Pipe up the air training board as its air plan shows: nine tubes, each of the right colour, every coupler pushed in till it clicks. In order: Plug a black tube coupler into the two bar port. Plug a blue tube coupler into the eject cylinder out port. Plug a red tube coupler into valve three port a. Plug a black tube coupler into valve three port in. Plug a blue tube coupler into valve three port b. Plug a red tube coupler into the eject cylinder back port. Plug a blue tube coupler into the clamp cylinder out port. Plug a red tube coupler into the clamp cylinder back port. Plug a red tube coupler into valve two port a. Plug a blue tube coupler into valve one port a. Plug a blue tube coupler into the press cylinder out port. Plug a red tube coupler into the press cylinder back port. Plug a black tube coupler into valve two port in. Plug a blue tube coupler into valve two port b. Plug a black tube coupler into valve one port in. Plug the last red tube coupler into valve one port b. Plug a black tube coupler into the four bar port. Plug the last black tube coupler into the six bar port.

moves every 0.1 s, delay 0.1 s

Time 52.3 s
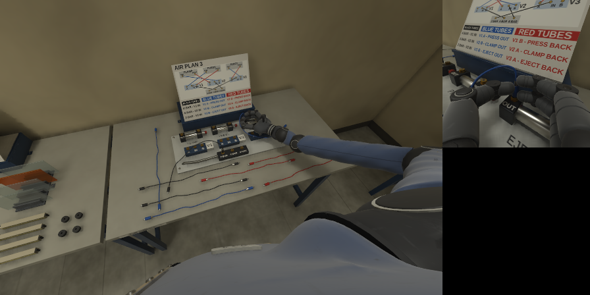C553 R531692448428516568569497573003t500486659i515509660m485512660e655617320 E484553

Rt500510493i500493496m500491495
Rt500501497i500503499m500500498
Rt500492500i500511500m500509499
Rt500490501i500513501m500510500
Rt500490501i500511501m500510501
Rt500496500i500505500m500504500
Rm500501500
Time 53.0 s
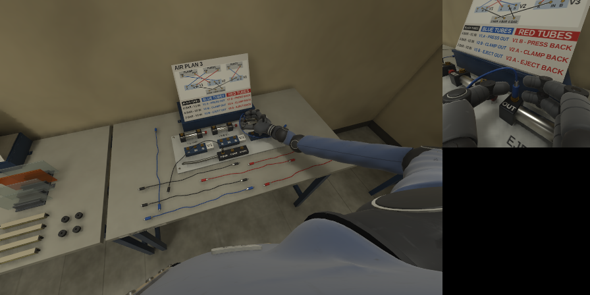C553 R531692448428516568569497573024t500476659i515522660m485522660e655617320 E484553

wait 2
R500498498
R506497492
R515496484
R524492475
R530487469
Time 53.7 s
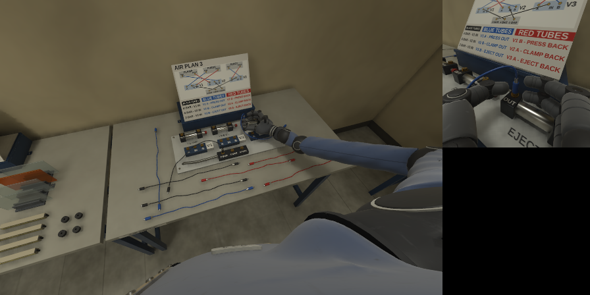C553 R535691445429516568569497573025t500476658i515523660m485523660e658615317 E484553

R536483464
R539479460e530459480
R530467463502498496500
R517453470505497491500
R506459469510494483500
